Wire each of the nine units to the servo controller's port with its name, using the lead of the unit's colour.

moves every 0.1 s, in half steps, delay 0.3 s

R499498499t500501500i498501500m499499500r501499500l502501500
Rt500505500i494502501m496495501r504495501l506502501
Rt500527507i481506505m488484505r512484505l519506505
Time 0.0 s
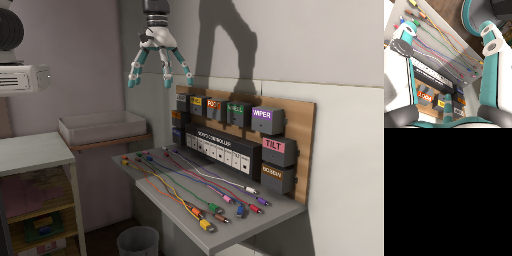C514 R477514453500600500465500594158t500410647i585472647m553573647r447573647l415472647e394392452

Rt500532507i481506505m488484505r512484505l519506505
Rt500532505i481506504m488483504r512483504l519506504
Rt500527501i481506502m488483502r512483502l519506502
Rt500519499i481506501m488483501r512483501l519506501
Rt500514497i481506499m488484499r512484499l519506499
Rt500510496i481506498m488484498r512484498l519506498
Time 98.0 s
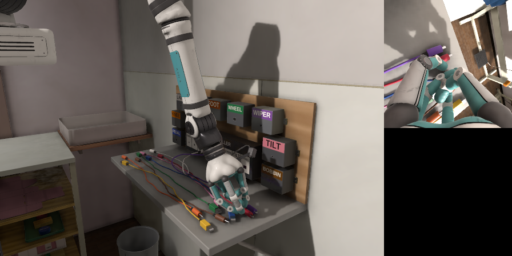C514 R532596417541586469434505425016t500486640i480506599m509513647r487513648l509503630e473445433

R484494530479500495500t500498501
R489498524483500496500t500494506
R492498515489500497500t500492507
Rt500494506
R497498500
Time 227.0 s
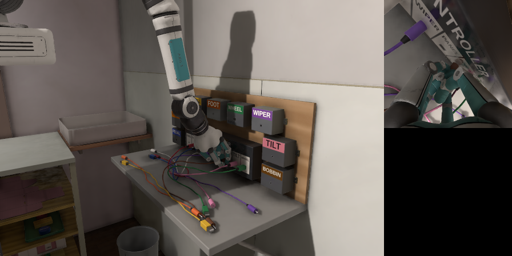C514 R525587482549582530552500414014t500495643i480506598m505519649r486514647l509503630e467438453

hold
hold
hold
R518494508
R522492509
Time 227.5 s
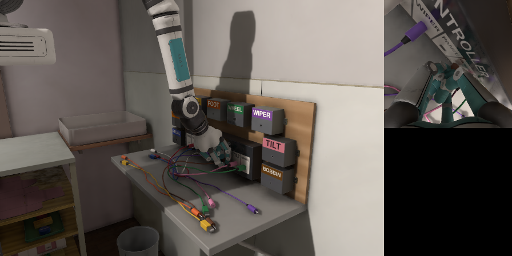C514 R525587482549582530552500414014t500495643i480506598m505519649r486514648l509503630e467438453

R525492512
R529492514
hold
hold
hold
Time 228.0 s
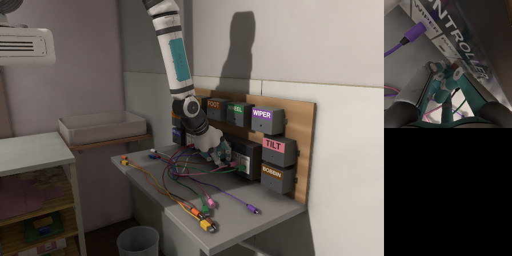C514 R526587483549582530552500414014t500496643i480506598m504519649r486514648l509503630e467439453

R518492505
R511492501
R506494497
R500494494
R499494493
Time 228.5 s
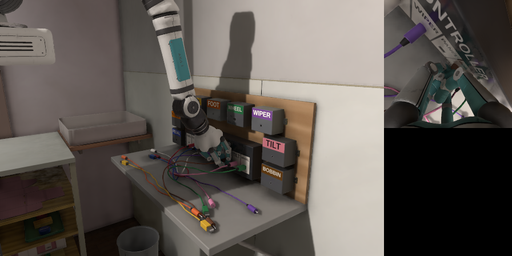C514 R526587483549582530552500414014t500496643i480506598m504520649r485514648l509503630e467438453

R499494493
hold
hold
Rt500490501m515499500r502505498
Rt500485503m516499500r502510499
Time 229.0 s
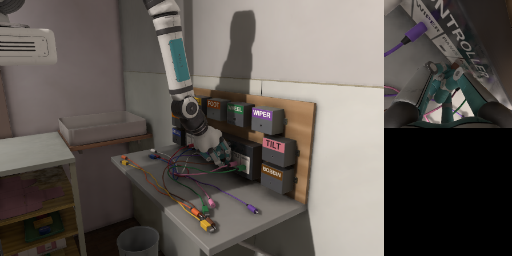C514 R525587482550581531552500415014t500495644i480506598m506519650r486514648l509503630e467438453

Rt500485503m516499499r503512499
Rt500486502m513501498r502508499
Rt500498499m508502499r499498500
Rt500504498m501501498r498493500
Rt500505499m494501498
Rt500503500m488500498r500495500
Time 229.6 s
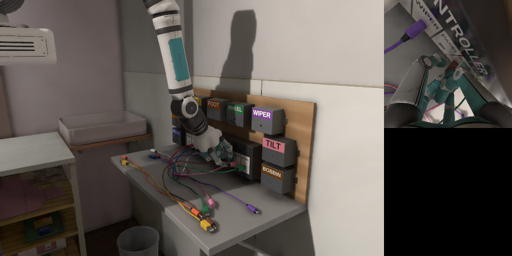C514 R525586481550581530552500415033t500478647i480506598m519517647r490525646l509503630e467438452

Rm486499499
Rt500500501m495498501
Rm502498502
Rm506498501r501498499
R500496497m509498501r501498500
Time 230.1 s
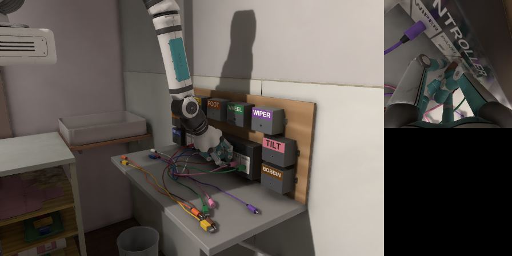C514 R526586482550581531552500415023t500483645i480506598m507518645r488517647l509503630e467438452

R501488489m510498501r500499500
R501478480500502500500m505500500r500499500
R494466470500508500500m498501500
R488464473500510500500m495502500
R491478484m495501500r500501500
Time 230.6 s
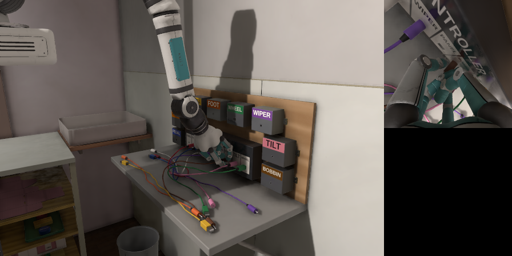C514 R526585480550581530552500415024t500482646i480506598m517515647r488516647l509503630e467435451

Rt500499500
hold
R499498499
R497494497500502500500
R496492493499504499500
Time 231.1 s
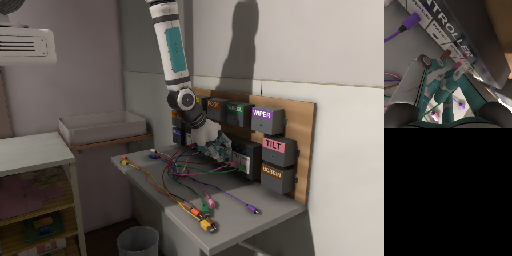C514 R524579476552581528548500412023t500482646i480506598m512517647r488516647l509503630e466431450

R488488475499514499500
R475484449499526499500
R469482433497534497500
R466486431496538496500
R466490431497538497500
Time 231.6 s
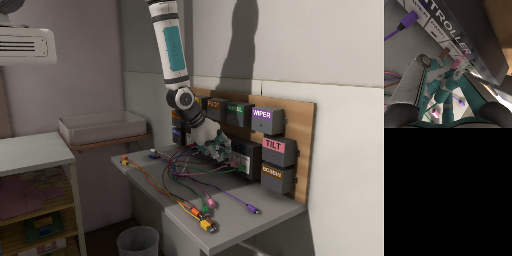C514 R523578474553581525544499410024t500481646i480506598m512516647r488517647l509503630e465429450

R469492431496538498500
R469494431496538498500
R468496432497536497500
R469496431496536496500
R471496429494538497500
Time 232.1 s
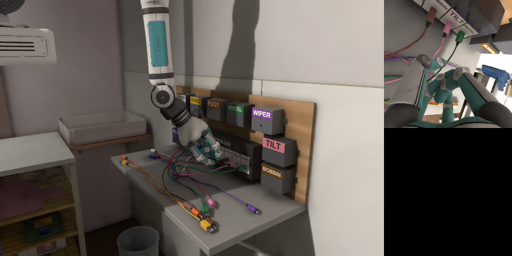C514 R515575455560580504511496401024t500481646i480506598m512516647r488517647l509503630e464424448

R469500431496538498500
R469504431497538497500
R469508431497538497500
R470512432496536498500
R472520434496536498500
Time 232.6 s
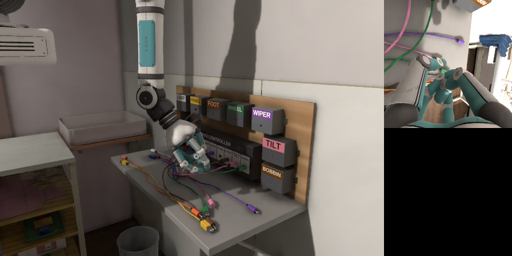C514 R506575434558578478473493404024t500481646i480506598m512516647r488517647l509503630e465424446

R475528437497538497500
R477536445497536497500
R481542458496532498500
R487544471496524498500
R494540484499514499500
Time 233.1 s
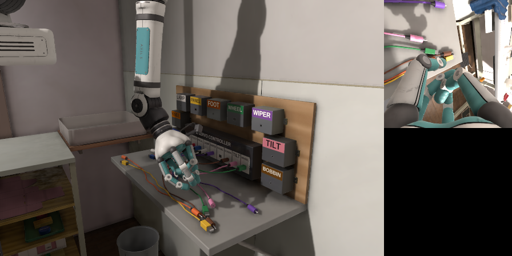C514 R499579418550576459445492417024t500481646i480506598m512516647r488517647l509503630e468429443

R496532493500506500500
R497522497500502500500
R497512497
hold
hold
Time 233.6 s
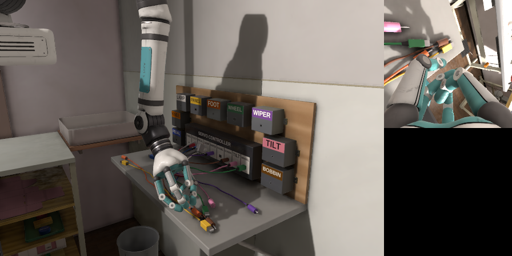C514 R496590411542575449430491429024t500481646i480506598m512516647r488517647l509503630e470441442

Rt500498501m498497500r502498500
Rr504495500
hold
hold
hold
hold
